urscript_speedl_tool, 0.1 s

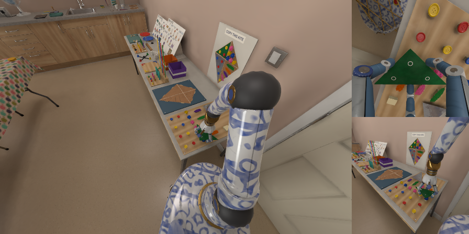R 191 699 375, 0 100 0, -30 0 95, 74, tips 0 -45 146, 39 22 147, -38 22 147. Base. Camera 1519, 0 80 60, 100 0 0

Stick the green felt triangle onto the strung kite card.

speedl(in_tool([0.000, 0.000, 0.000, 0.00, 0.00, 0.00]), a=5)
rq_move(149)
set_thumb([0.000, 0.000, 0.000])
set_index([0.000, 0.000, 0.000])
set_middle([0.000, 0.000, 0.000])
set_base([-0.067, 0.195, -0.21])
